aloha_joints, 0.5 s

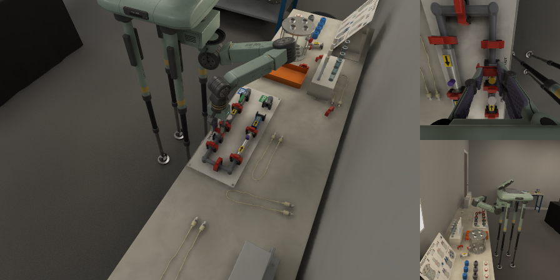R joints -7 108 78 128 69 88 -28, 403 -315 127, 1 0 -100, -100 8 -1, 27. Torso joints 617. Base. Camera 689 -1024 1080, -25 53 -81, 91 41 -1
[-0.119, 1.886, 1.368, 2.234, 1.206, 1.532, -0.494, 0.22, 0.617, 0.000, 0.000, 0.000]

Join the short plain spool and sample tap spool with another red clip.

[-0.138, 1.863, 1.413, 2.290, 1.246, 1.497, -0.525, 0.00, 0.617, 0.000, 0.000, 0.000]
